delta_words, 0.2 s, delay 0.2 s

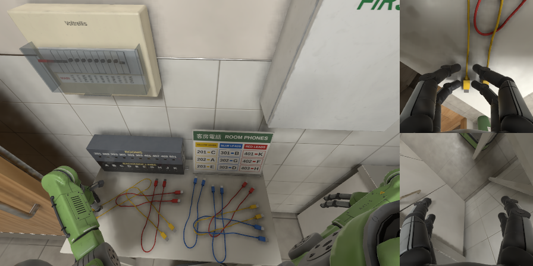R 535 672 191, 0 100 0, -72 0 69, 126, tips 18 -74 147, 18 74 147, -18 74 147, -18 -74 147. L -464 788 263, 0 100 0, 61 0 -79, 21, tips 18 19 146, 18 -18 147, -18 -18 147, -18 18 147. Base. Camera 1653, 0 75 66, 100 0 0

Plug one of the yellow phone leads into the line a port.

R right 0 L down 9 tipaway 0 close 10t500495500i500505500m500505500r500495500 B500500500
